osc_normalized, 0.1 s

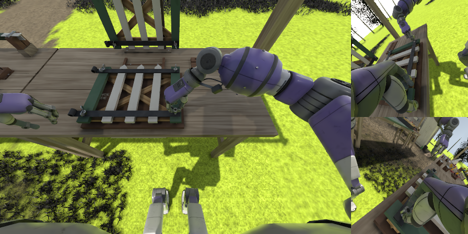R 408 1 924, 0 1 -100, -27 96 1, 7, tips 15 31 124, 16 62 126, 7 45 63, -10 43 56. L 312 430 991, 0 0 -100, -50 87 0, 36, tips 15 -21 124, 24 -72 126, 6 -72 125, -10 -40 66. Base. Head 0 60. Camera 139 0 1330, 50 0 -87, 0 -100 0

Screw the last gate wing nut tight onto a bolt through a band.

[0.002, -0.002, -0.023, 0.017, -0.006, 0.001, 1.00, 0.000, 0.000, 0.000, 0.000, 0.000, 0.000, 0.000, 0.000, 0.000, 0.000, 0.000, 0.000, 0.000, 0.000, 0.000, 0.000, 0.000, 0.000, 0.25, 0.000, 0.000, 0.000, 0.000, 0.000, 0.000, 0.000, 0.000, 0.000, 0.000, 0.000, 0.000, 0.000, 0.000, 0.000, 0.000, 0.000]
